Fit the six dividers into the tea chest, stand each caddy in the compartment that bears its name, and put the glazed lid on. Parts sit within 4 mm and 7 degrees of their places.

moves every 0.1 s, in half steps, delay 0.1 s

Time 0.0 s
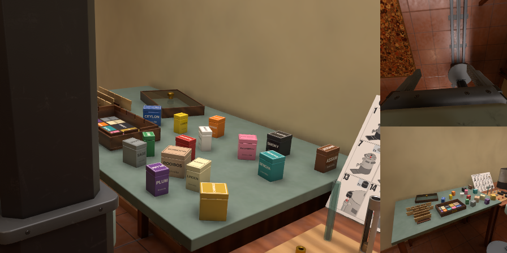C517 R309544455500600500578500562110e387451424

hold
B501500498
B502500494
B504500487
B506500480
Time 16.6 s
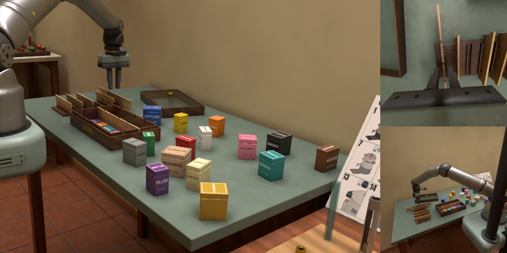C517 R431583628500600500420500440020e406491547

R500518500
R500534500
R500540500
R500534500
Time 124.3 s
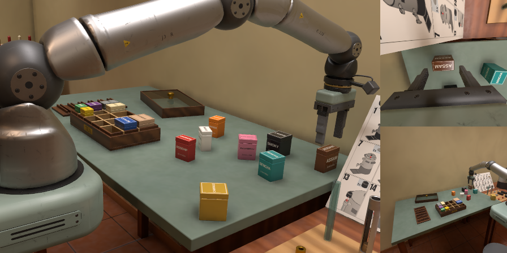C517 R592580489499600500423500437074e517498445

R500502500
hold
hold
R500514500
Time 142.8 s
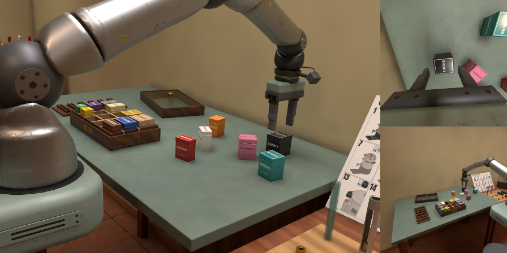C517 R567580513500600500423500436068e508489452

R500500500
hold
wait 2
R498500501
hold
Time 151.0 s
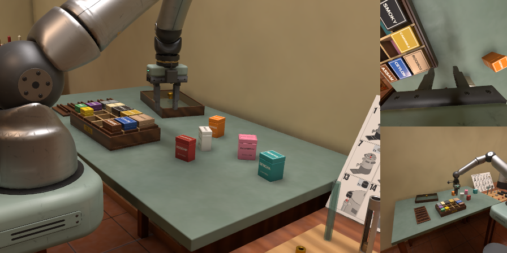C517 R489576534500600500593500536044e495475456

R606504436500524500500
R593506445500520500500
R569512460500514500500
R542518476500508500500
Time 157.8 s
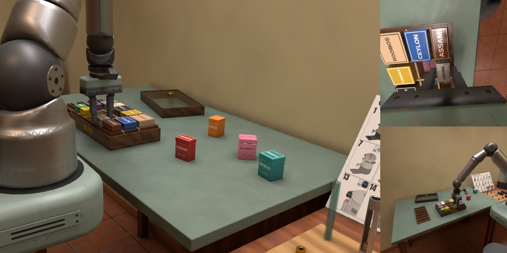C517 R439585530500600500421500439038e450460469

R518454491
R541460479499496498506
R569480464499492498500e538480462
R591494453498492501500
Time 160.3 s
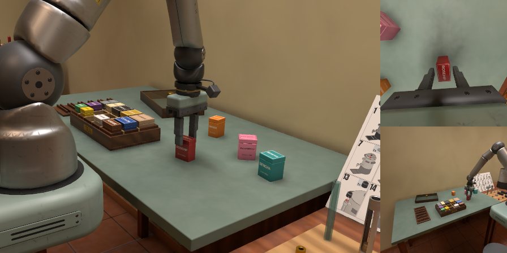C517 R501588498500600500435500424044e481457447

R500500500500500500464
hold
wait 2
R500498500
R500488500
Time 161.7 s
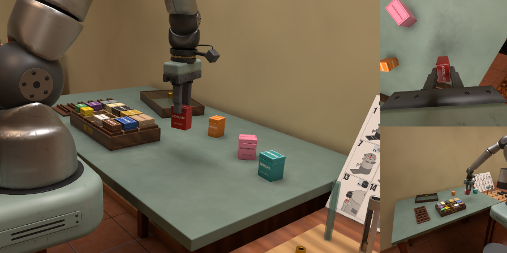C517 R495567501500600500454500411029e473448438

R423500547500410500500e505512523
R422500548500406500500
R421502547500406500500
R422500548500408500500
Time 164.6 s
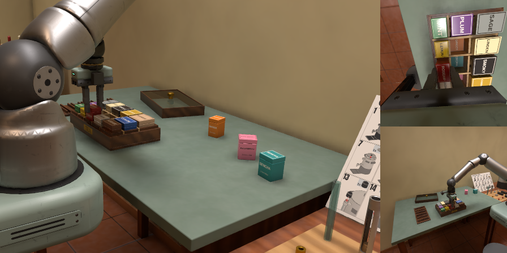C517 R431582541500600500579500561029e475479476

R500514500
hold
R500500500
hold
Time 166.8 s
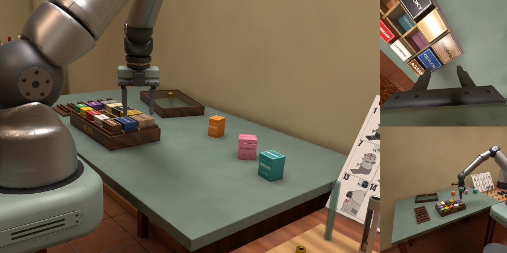C517 R470576519500600500599500511062e488464451

R611500441500544500500e528486438
R610500439500542500500e521488442
R609500440499542498500e518492446
R610500439499544498500
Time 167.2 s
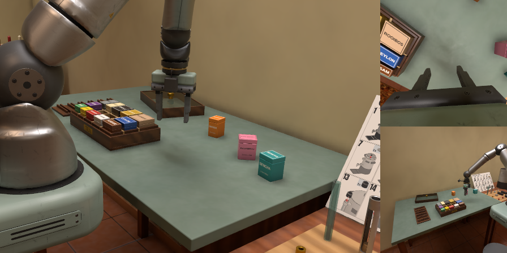C517 R495576506500600500598500478062e493460437

R610498439500544500500
R611500441500544500500
R611500441500544500500
R610500439500544500500e526512463
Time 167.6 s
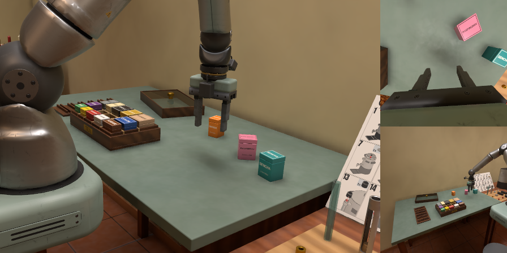C517 R519576492500600500584500446062e497460427

R610500439500542500500e527516464
R607502441499542498500e526518470
R594506447499538498500
R579510456500532500500
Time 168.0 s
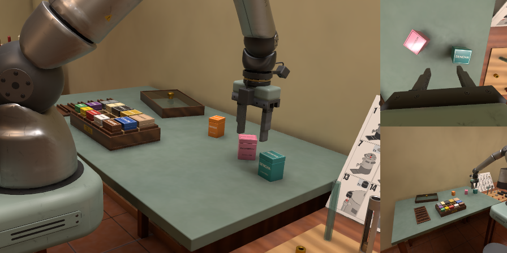C517 R543576479500600500562500422062e503463418

R551516473500520500500
R527518486499510498500
R509512495
hold
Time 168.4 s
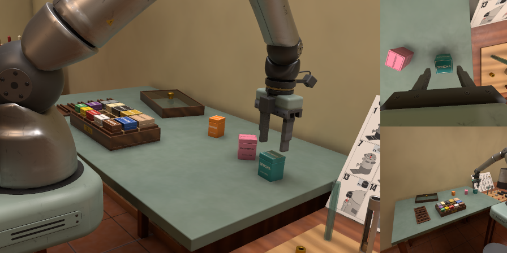C517 R553580474500600500551500414062e508467417

hold
hold
R500514500
R500530500
R498538501500498500500
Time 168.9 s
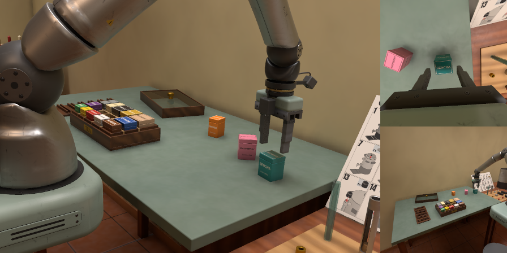C517 R553581473500600500551500414062e508468417

R498534501
R500522500
R500510500500500500460
R500502500500500500460
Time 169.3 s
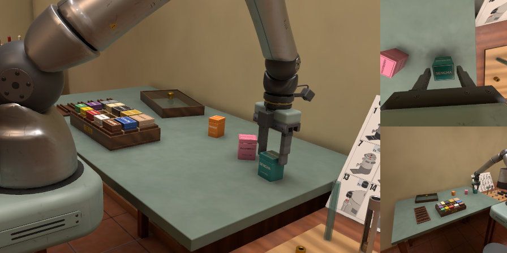C517 R553588473500600500552500414062e511471419

R500500500500500500460
R500500500500500500490
R500500500500500500490
R500500500500500500490
R500498500
R500486500
R500468500
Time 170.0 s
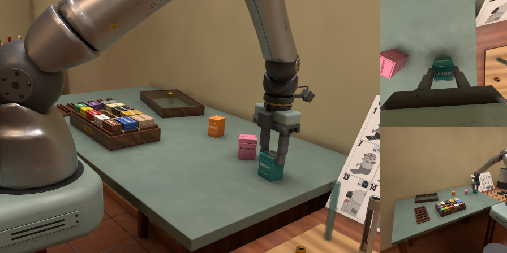C517 R553588473500600500552499414047e511471419

R500440500
R497416502e472462477
R483418511e469462484
R466436521
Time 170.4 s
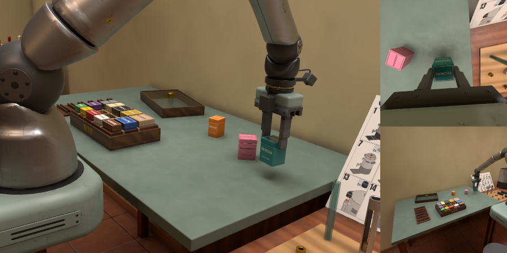C517 R553576474501600500552499414047e506465416

R435464543501498502500
R410488560501496502500
R397500569500496500500
R392500572
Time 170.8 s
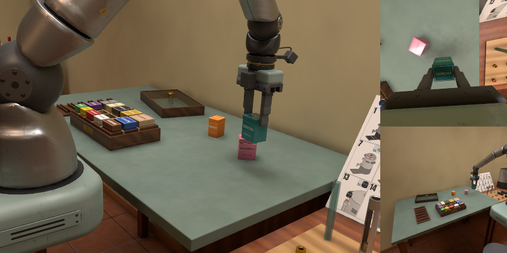C517 R539567482500600500553500415047e498458419

R389500571500498500500e468488543
R390500573500496500500e472494543
R390500573
R390498573501496502500
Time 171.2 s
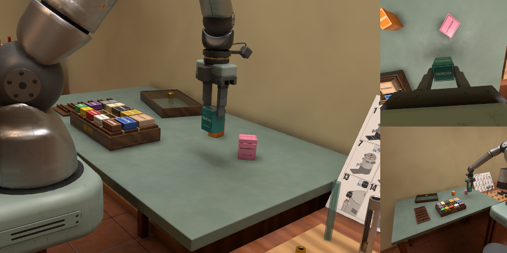C517 R515567498501600500555500416047e491455429

R389500571
R389500571500498500500
R388500574500496500500e471510560
R390500573500496500500e473516559
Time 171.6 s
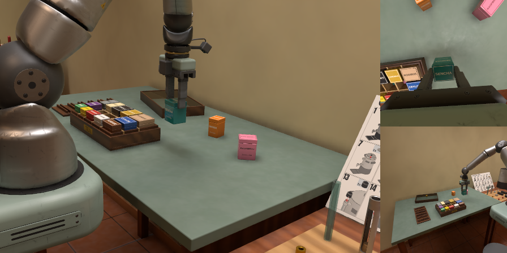C517 R490567515500600500556500417047e483455442

R390500573e468520562
R387498572500496500500
R390500573
R392500572501498502500
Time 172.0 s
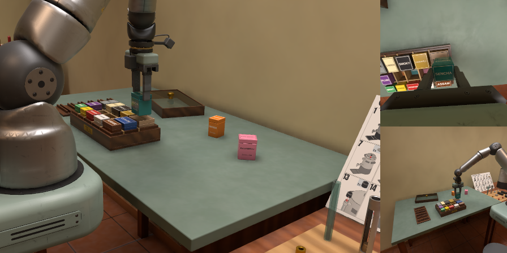C517 R465567531501600499559499419047e476459456

R401502564501496502500
R416504554
R447508535
R474514519e494518520
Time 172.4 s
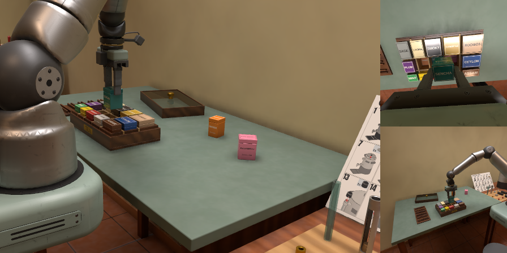C517 R443567545500600499560500420047e466466469

R491510505
hold
hold
R500500500
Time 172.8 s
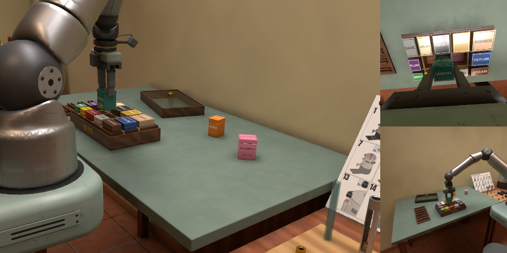C517 R439569547500600500560500420047e465468472

R500502500
R500512500
R500522500
R500530500
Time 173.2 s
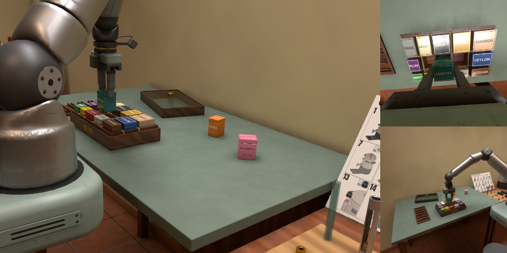C517 R439571547500600500561500420047e465469472

R500534500
R500538500
R500538500
R499536498
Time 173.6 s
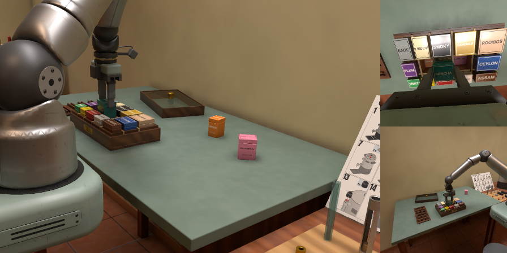C517 R439579547500600500560500420047e465472475

R500532500
R500524500
R500512500
R500506500
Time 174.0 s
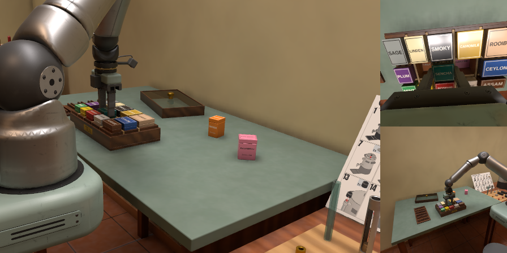C517 R439585547500600500561500420047e465475477

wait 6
R502502499
hold
hold
R500502500499500498510
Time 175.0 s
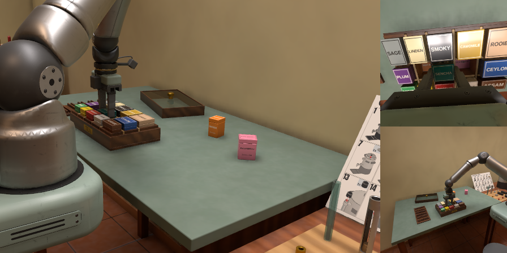C517 R439586547500600500561500420047e465475478

R500502500499500498509
hold
hold
R500492500
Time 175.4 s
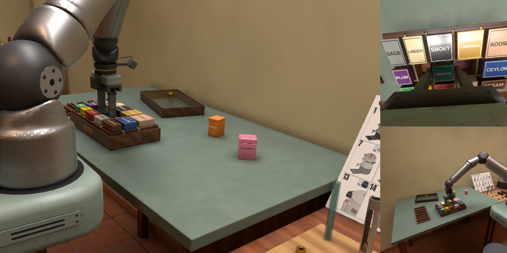C517 R439586547501600500561499420056e464475478

R500478500
R507464500501498502500
R522454501e519482477
R549462500500496500494e530488477
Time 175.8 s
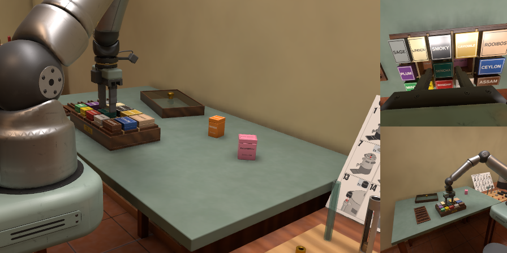C517 R441580547500600500561500421056e465473476

R583482501500492500500e541498479
R606496500500490500500e553506479
R622500500500490500500e557514479
R628500501500490500500e557518479
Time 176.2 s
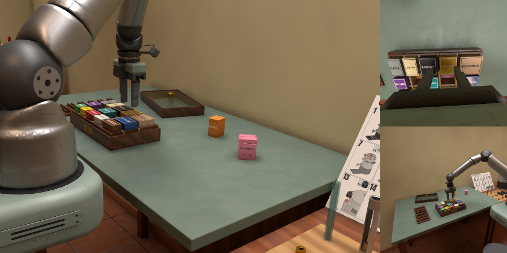C517 R457576547500600500565500424050e474472471

R629502500500490500500e557524481
R629500500500488500500e555528482
R627500499499488498500e552532485
R628500501499490498500
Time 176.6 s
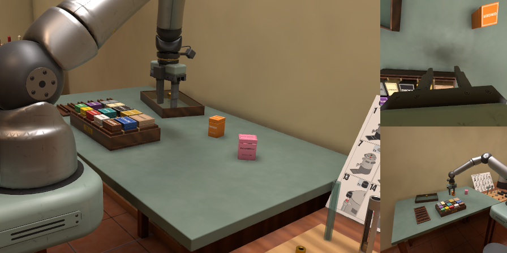C517 R489576548500600500572500431050e487477466

R628500501500490500500
R620504501502490499500
R606508500502492499500
R578512501500494500500
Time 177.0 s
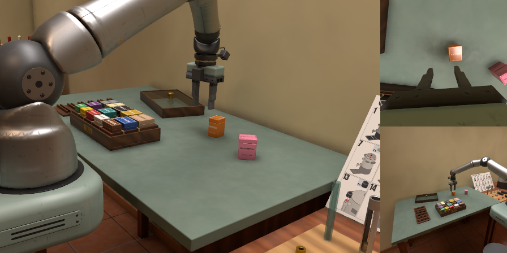C517 R516577548500600500577500437050e496486465

R545518500500496500500
R517516501
R504508500
hold
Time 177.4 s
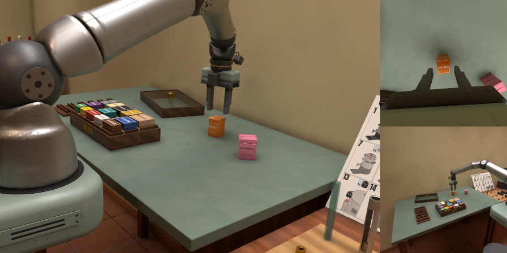C517 R525580548499600500579500439050e500493465

R500500500
hold
R500506500
R500516500
R498522501
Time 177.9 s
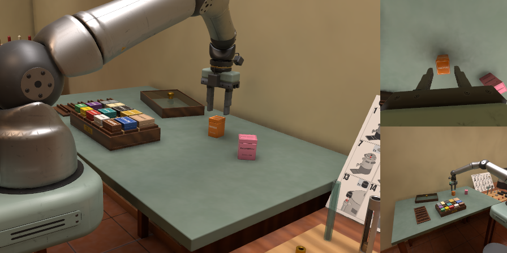C517 R525581548500600500579500438050e500493465

R498524501
R500520500
R500510500
hold
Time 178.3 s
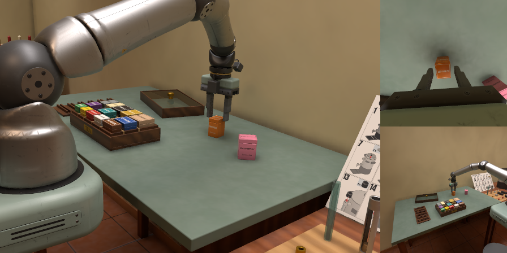C517 R525586548500600500579500438050e500496466

hold
R500500500500500500460
R500500500499500498460
R500500500500500500461
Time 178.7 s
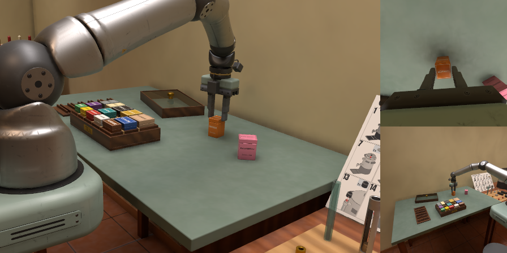C517 R525586548500600500579500438035e500496466

R500500500500500500500
hold
hold
R500494500
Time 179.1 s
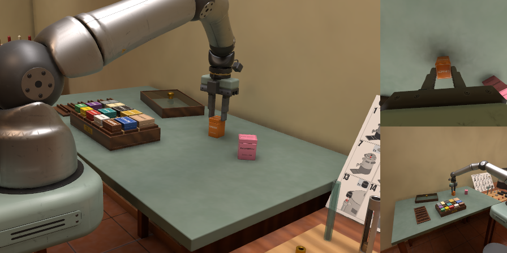C517 R525586548500600500579500438035e500496467

R500482500
R500458500e501484490
R500430500
R493418500500494500500
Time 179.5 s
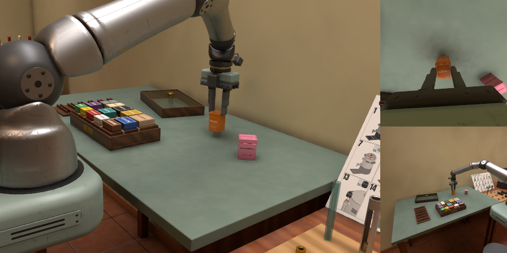C517 R525579548500600500579500438035e500494466

R480422503500484500500
R460446504500464500500
R433476506500440500500
R412492510498422501500
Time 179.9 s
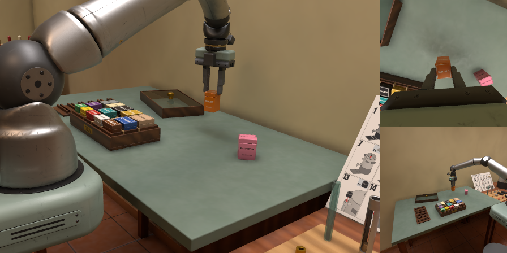C517 R518565548501600500590500456035e497485463

R401498512498412501500e489490502
R396500510500408500500e490492504
R396502510500408500500e488494507
R394500511500408500500e487498513
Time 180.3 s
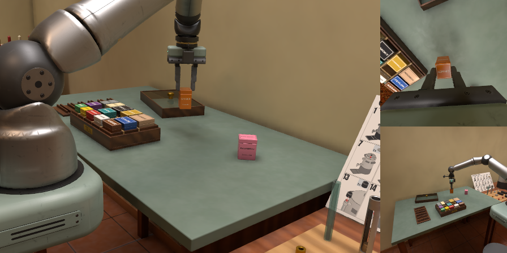C517 R496564551501600500597499523035e495482463

R396500510498408501500
R396500510498408501500
R394500511501408502500
R396500510501408502500e481514526
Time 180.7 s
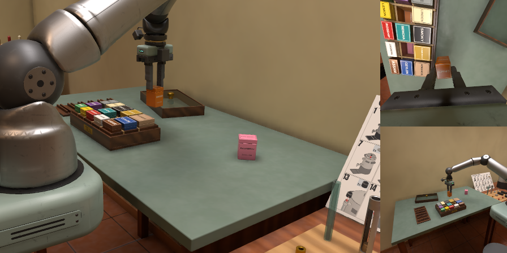C517 R473564553500600500558500582035e491482467

R398500509500408500500e478520530
R396502510500408500500e473520533
R397500512500408500500e468520536
R405500510500414500500e467520534
